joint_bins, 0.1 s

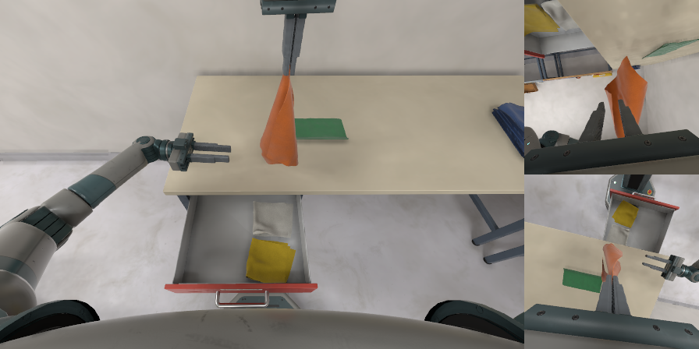R joints 127 18 -116 92 121 -76 58, 616 -60 1238, 7 1 -100, -9 100 0, 2. L joints 36 40 -49 79 144 -66 -97, 586 118 968, -5 -100 -3, 100 -5 -2, 32. Torso joints 795. Base. Head 0 55. Camera 128 2 1509, 57 0 -82, 0 -100 0

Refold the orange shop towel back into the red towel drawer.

128 128 128 128 128 128 128 1 133 116 128 109 127 110 126 64 128 128 128 128 128 128
